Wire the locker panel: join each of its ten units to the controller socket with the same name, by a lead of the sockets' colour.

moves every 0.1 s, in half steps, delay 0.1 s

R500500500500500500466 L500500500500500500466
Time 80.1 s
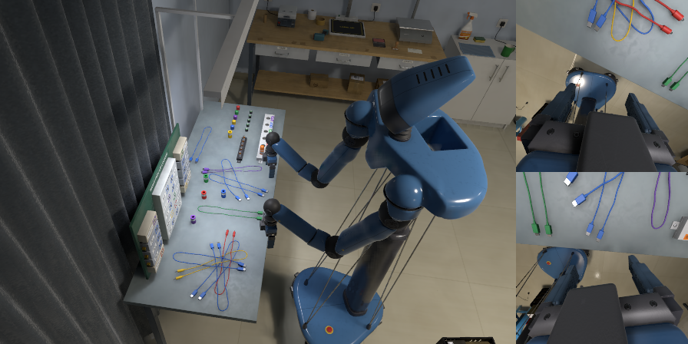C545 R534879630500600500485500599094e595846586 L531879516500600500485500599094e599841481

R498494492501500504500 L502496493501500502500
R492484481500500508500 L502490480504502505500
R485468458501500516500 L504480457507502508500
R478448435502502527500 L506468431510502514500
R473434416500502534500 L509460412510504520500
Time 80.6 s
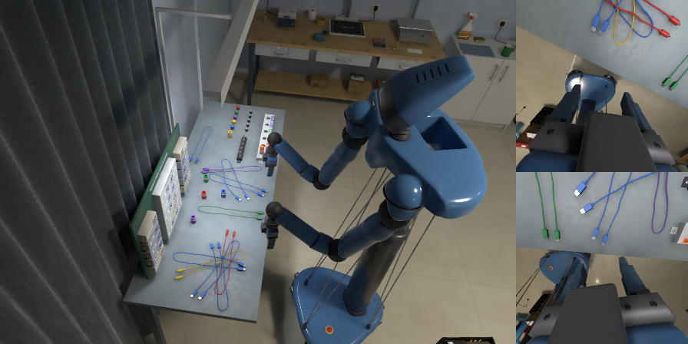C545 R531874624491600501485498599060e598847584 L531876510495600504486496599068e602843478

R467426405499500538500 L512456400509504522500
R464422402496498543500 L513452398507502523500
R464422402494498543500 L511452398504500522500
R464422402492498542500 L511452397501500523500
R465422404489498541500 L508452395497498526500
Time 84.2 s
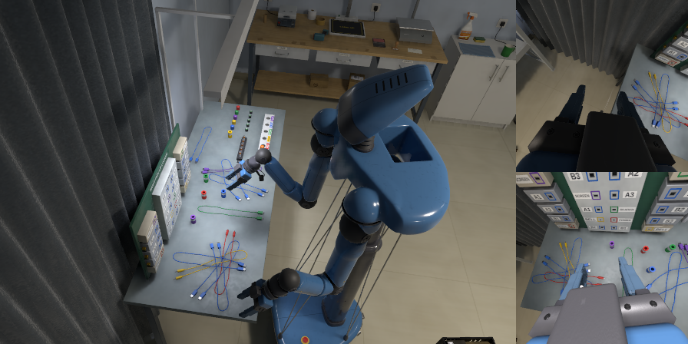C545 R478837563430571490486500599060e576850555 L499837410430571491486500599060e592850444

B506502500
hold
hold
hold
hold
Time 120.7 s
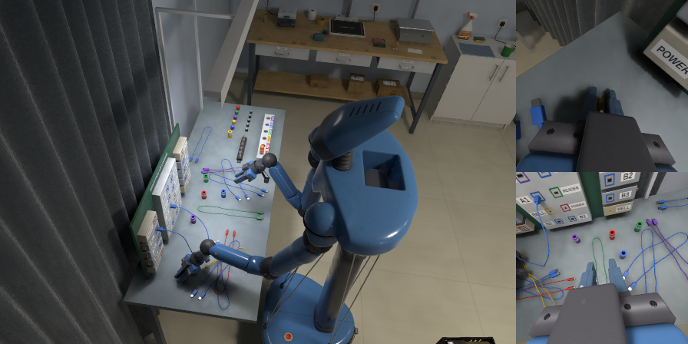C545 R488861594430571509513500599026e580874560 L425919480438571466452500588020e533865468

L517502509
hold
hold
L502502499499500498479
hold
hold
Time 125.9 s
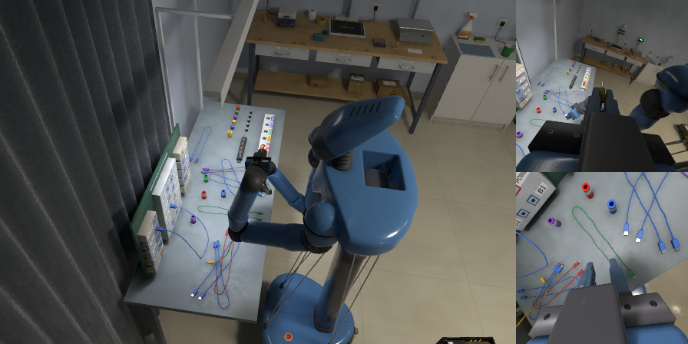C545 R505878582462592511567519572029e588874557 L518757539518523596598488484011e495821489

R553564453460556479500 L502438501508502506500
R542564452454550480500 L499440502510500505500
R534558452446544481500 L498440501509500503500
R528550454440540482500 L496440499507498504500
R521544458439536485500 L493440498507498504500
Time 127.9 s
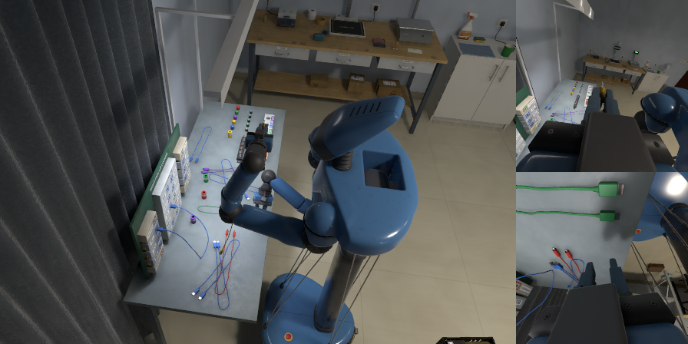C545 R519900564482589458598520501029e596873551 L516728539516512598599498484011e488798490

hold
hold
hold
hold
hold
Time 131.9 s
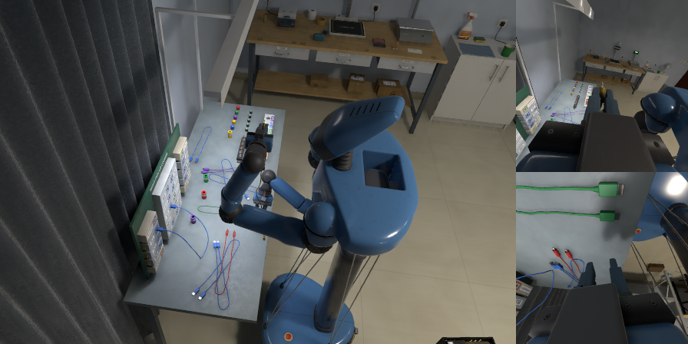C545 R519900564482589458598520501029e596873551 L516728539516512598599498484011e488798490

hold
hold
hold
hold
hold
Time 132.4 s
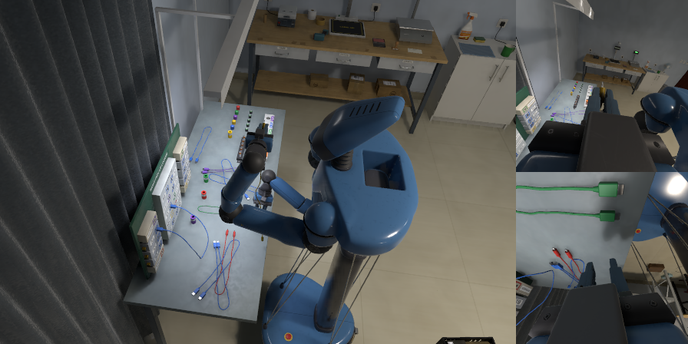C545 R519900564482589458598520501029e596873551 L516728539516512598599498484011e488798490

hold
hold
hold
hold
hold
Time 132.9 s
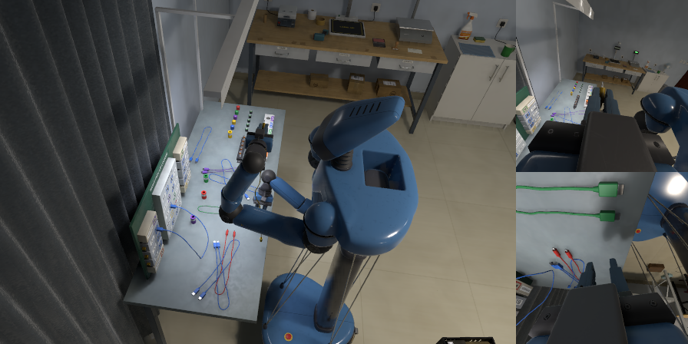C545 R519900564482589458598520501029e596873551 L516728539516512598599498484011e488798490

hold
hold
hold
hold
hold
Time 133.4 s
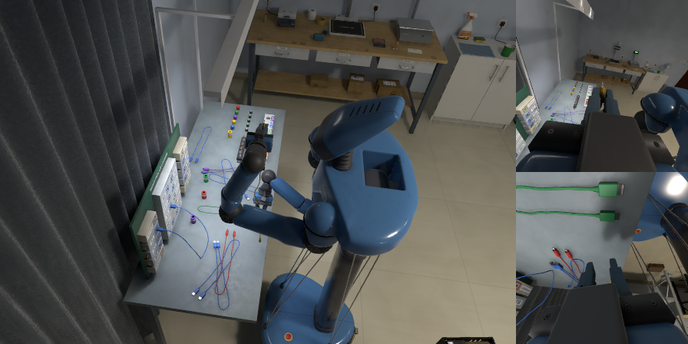C545 R519900564482589458598520501029e596873551 L516728539516512598599498484011e488798490

L496504493
L490510486
R500500500 L480520477502498501500
R500498500 L472528469
R494492495505504496500 L469530466502500501500
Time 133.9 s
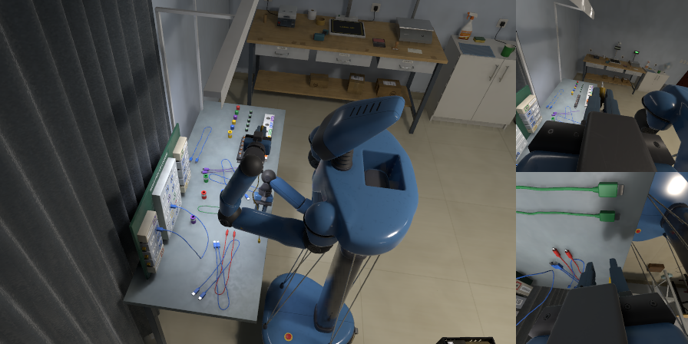C545 R519900564482589458598520501029e596873551 L514730536515511598599498485011e487801486

R490488486505508494500 L469528467502498501500
R484504469486514488500 L475522474502498501500
R484524455465518481500 L484516480502498501500
R487528458445518485500 L488512489
R490520467436520494500 L492508494
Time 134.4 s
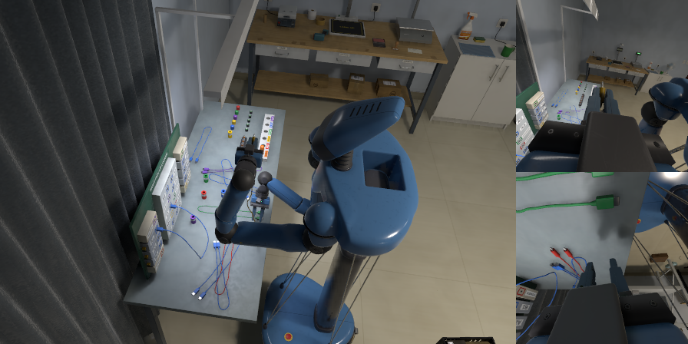C545 R516902556487583446599508488029e593873553 L506737528513509599599500487011e485811473

R491512478440520501500 L498508499
R493508483451518504500 L502512499
R497504490468514503500 L504518499
R498502494482508501500 L502522499
L500514500
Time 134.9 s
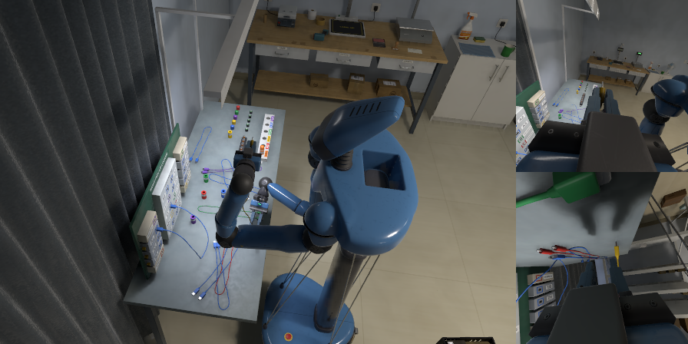C545 R514905552475552418596500471029e592873551 L506741527513509599599500487011e486816472

R500500500498502501500 L500506500
hold
hold
hold
hold
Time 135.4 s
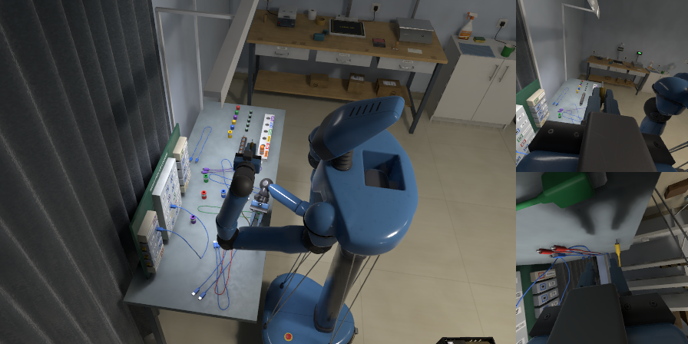C545 R514905551474550417595500470029e592873551 L506743527513509599599500487011e487817472

hold
hold
hold
hold
R505500494507496496500
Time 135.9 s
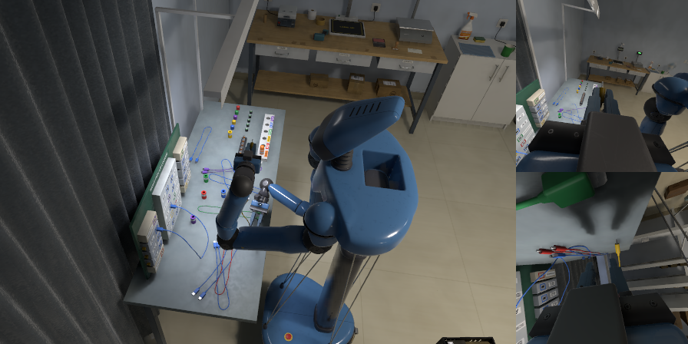C545 R514905551474550417595500470029e592873551 L506743527513509599599500487011e487816472

R509502489514492490500
R516504483526490484500
R520504475539488476500
R526504463544494474500
R529504456544502479500
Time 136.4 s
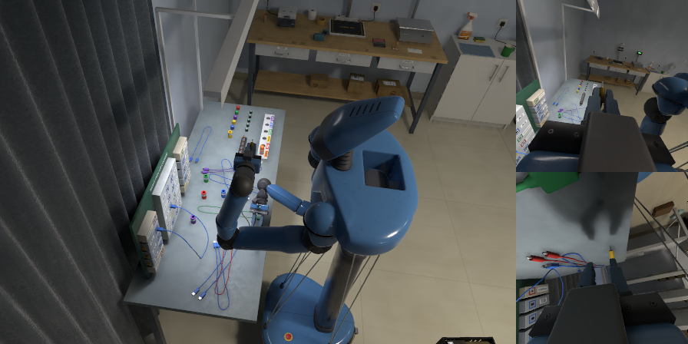C545 R517906547490571431597491476029e596873552 L506743527513509599599500487011e487816472

R522508456542510487500
R513510459539514497500
R507514460534512500500
R502516464530512502500
R487518471523516501500
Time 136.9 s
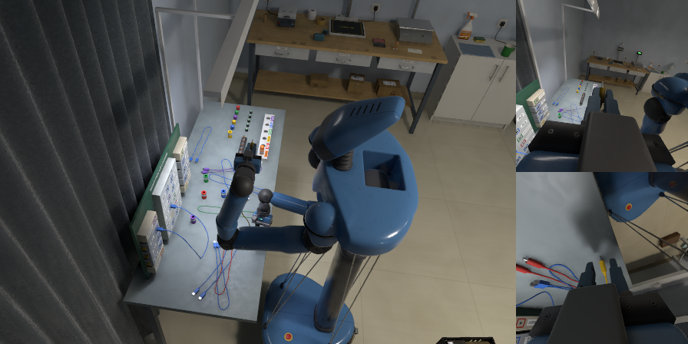C545 R522909535491592462593494464029e605871560 L506743527513509599599500487011e487816472

R474520475520520502500
R477518473513512509500
R490516474508500512500
R499510484505496511500
R503504491503496510471
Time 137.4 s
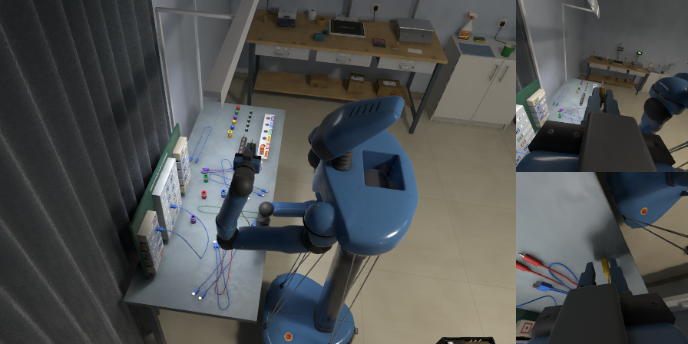C545 R517914528483596477589505455029e603872564 L506743527513509599599500487011e487816472

R503502495
hold
hold
hold
hold
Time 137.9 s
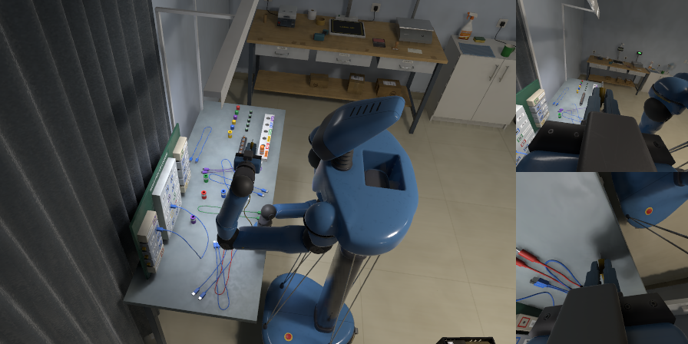C545 R518915527480595478590509457011e604871566 L506743527513509599599500487011e487816472

hold
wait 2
R497486503498498501500 L495512491498500501500
R490470509497494503500 L490528482494498500500
R477444520498490507500 L481552466489496497500
R464422532499486511500 L475574453484494494500
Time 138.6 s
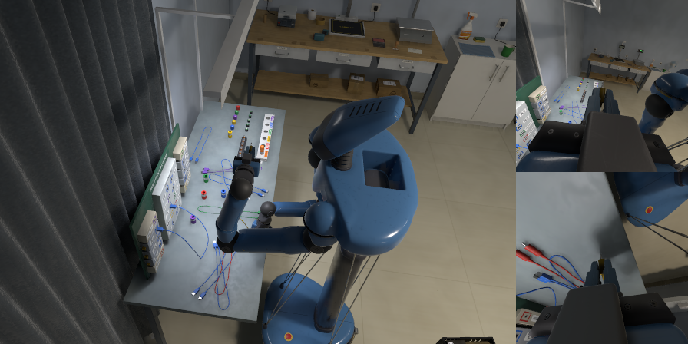C545 R516910529479595476591510459011e604871565 L504747525512512599599499488011e487818470

R455408545503486516500 L472588448481492493500
R450406557506486519500 L472590450481492491500
R447408566509488522500 L474586456482494489500
R447412572511490524500 L476580463483494486500
R446416577514492525500 L477574471485492486500
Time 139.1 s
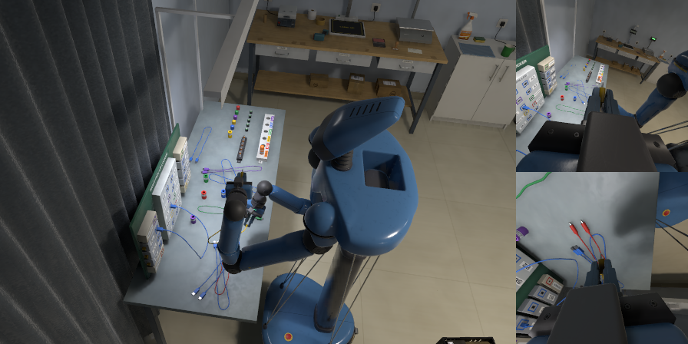C545 R503885543465591476592528472011e593873559 L497771511507527596599489495011e493833456

R445418581518494526500 L477570480487492485500
R446420585521496527500 L475566487491492484500
R447420587523496527500 L473562494493492483500
R447420589525498526500 L473558502492492481500
R448422591526498525500 L471554509492490481500
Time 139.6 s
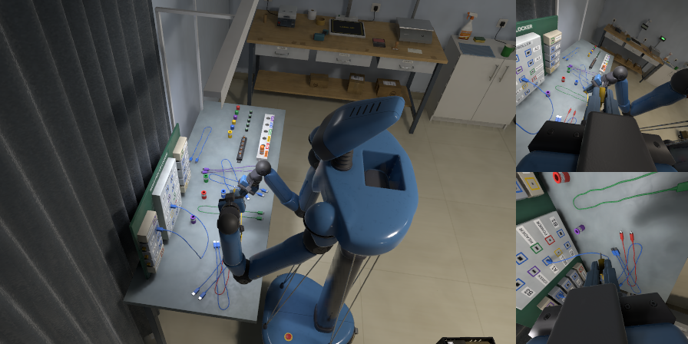C545 R487861569443582491582556486011e571873561 L489791507505536593596472505011e505848452

R450422592528496525500 L467554516492488481500
R450420592530496524500 L463554524493488483500
R447420589534494521500 L458552534495484483500
R444422586537492518500 L450552542495482483500
R437426582539486518500 L440550556493478483500
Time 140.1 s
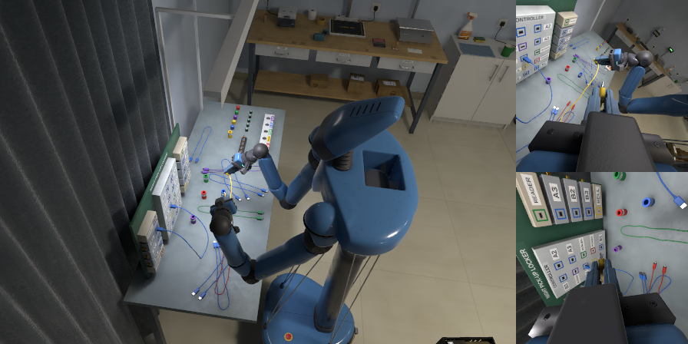C545 R475841591429570508570571507011e556869569 L480805514501540592589458518011e511853456

R428434574540480515500 L428548567491472484500
R420450562543476510500 L421546576490466488500
R414466547542472508500 L413542580488462493500
R410494527540468502500 L410540577486458496500
R408520513539464499500 L410542575485456498500
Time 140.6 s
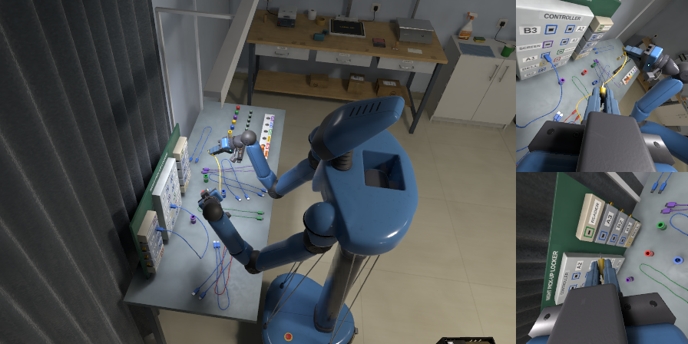C545 R451828609419557515555564553011e539860580 L456819536477551583572452550011e514853471

R415552501538462493500 L418552575481456499500
R429582492534464490500 L432566573479458498500
R448602486529468487500 L451582567478464496500
R466614485527470486500 L468594562477468494500
R483622486525472484500 L482602558475472495500
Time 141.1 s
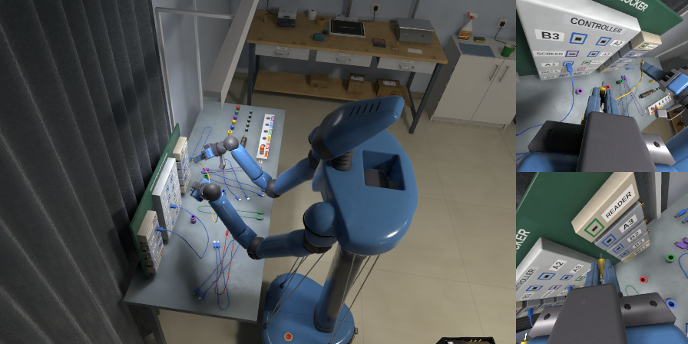C545 R434846609421561508540540582011e538859579 L440837553456566561550462578011e517851483

R495626491522474483500 L488606552476474497500
R501626498522476483500 L488608543475474501500
R506626505523478485500 L482610537474474504500
R505616515524480489500 L470602524476476509500
R501604525522482491500 L458590513477476513500
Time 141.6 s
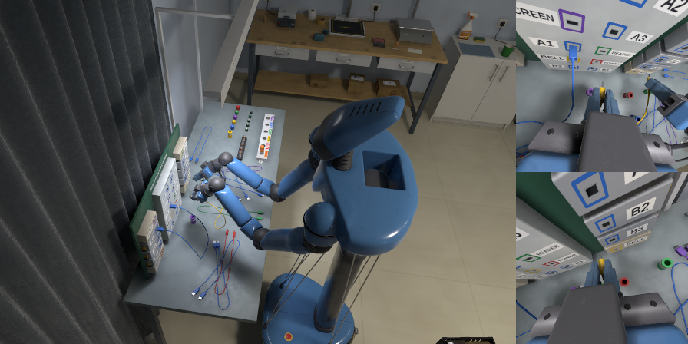C545 R433880609429571505523516596011e543863575 L436867565444577531529483594011e523849494

R495576531520486496500 L450568500482480516500
R488552531515492500500 L448544493488484516500
R485530527509496502500 L455526490493488512500
R486518523505498503500 L464516492496492507500
R490510516 L475510493497496505500
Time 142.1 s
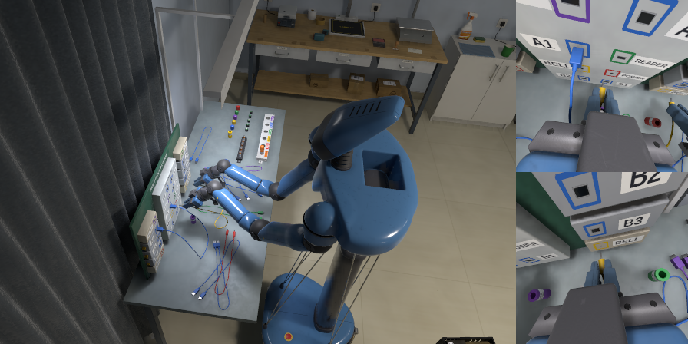C545 R429897618430571508513501599011e543862578 L423883565431572511514499599011e519841501

R494506508502500501500 L486504496
L496500499501498502500
hold
hold
hold
hold
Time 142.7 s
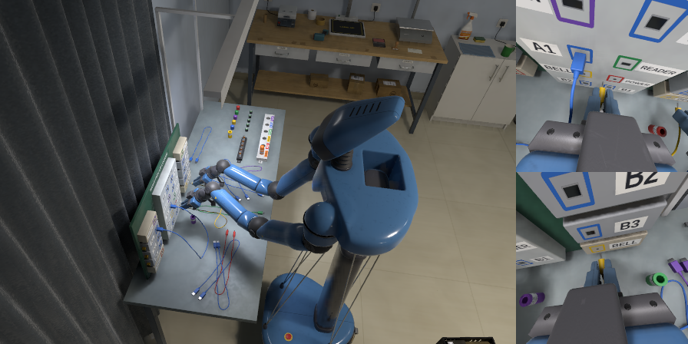C545 R429898619429570509513500599011e542862578 L421884564430571509513500599011e518839502

hold
R499504498499500498500 L498504492
R497508497499500496500 L495506483
R493512496501500496500 L492510473
R492514494500500494500 L492512465499500498500
R490514495 L491512463
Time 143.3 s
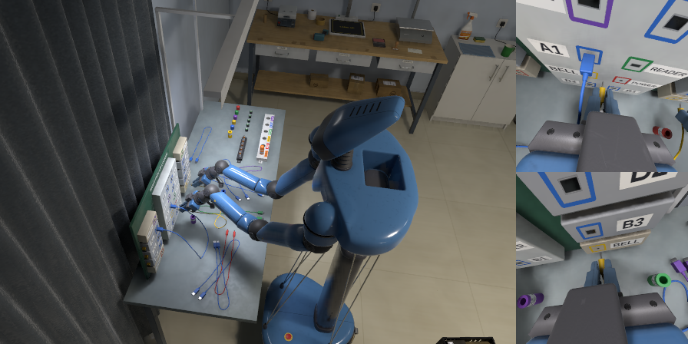C545 R428900618431572509513500599011e540861578 L419886560430571509513500599011e518841500

R486512496499500496500 L490508467
R489506499 L489504478
R494502500 L491502490
R496500501 L495500497
hold
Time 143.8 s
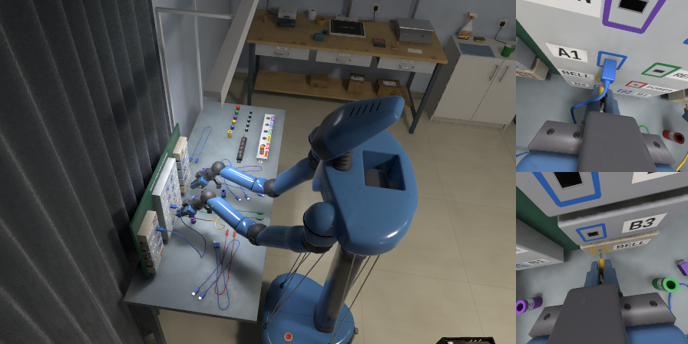C545 R425903617433574509513500599011e537859579 L417887554431571509513500599011e518844496

hold
hold
R502500499
R501500498502502501500 L500498500
R498498499 L496498499
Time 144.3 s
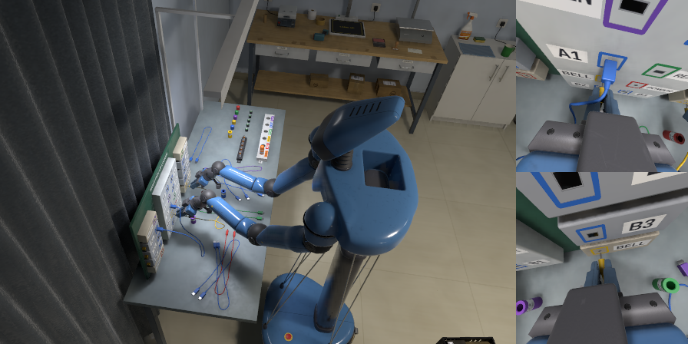C545 R425903618433574509513500599011e537859579 L417887554431571509513500599011e518844496

R494498500500500500500 L492498500
R490498501 L490498501
R488500502 L488500502
hold
hold
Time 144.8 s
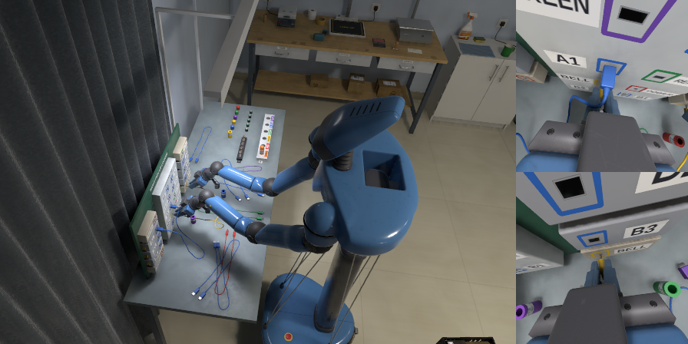C545 R423903618433574509514500599011e535858580 L415887554431571509513500599011e516841497

hold
hold
R492500500 L492500500
R486500502501500502500 L485500500501502502500
R482500501501500504500 L480500502
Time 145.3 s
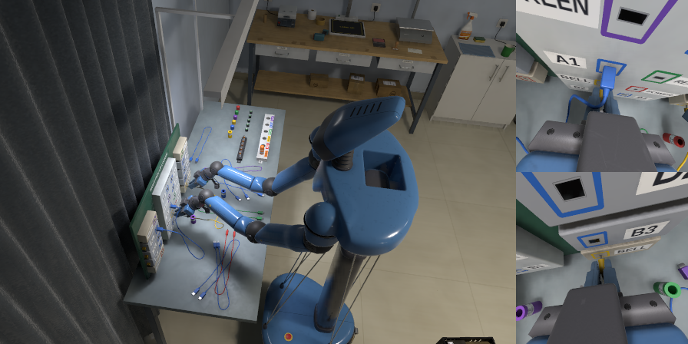C545 R422903618433574509514500599011e535857580 L414887554431572509513500599011e515841497

R480500502 L478500503501500504500
R478500503 L476500503
R474500504499500504500 L472500504499500504500
hold
L474500504
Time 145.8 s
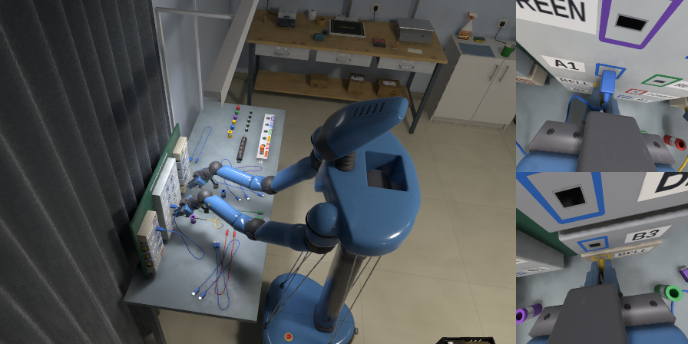C545 R421903618433573509514500599011e532855581 L413887555430571509513501599011e513838498

hold
hold
R492498500501500502500 L490498501502500501500
R500498500500500500511 L498498501502500499511
R502498499 L500498500499500498500
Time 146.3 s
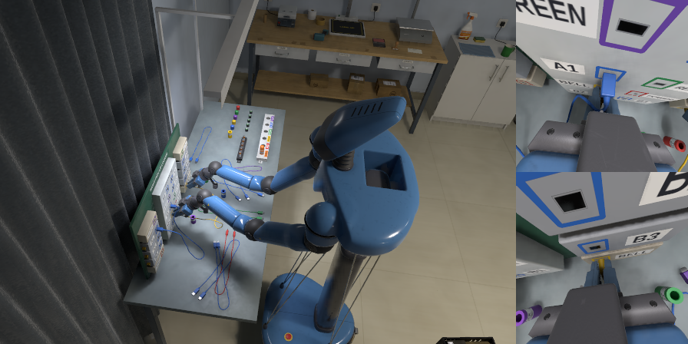C545 R420903618433574509514500599011e533856580 L412887555431571509513500599011e514839498

R500498500500500500500
hold
L499500498
hold
hold
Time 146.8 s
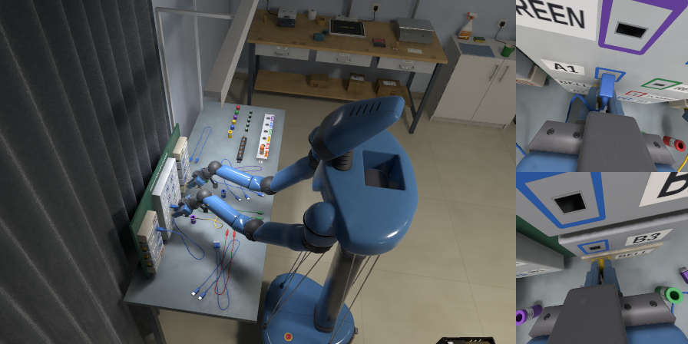C545 R420903618433574509513500599011e533856580 L412887555431572509513500599022e514839498

hold
hold
L500500500
L500500500
L506496500
R501500498 L516490497
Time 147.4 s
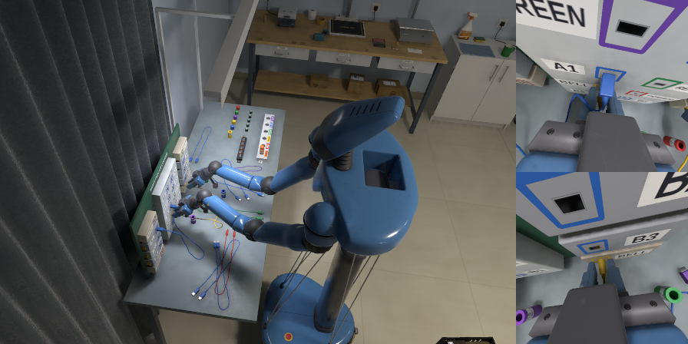C545 R420903618433574509514500599022e533856580 L412887555431572509513500599022e514839498

R510496497502502499500 L533482492499500498500
R522488496501502498500 L547474484498498499500
R541478492500506494500 L557470468497498497500
R561470486501512489503 L564468456498498494500
R575468465499520484500 L565470439498498494500
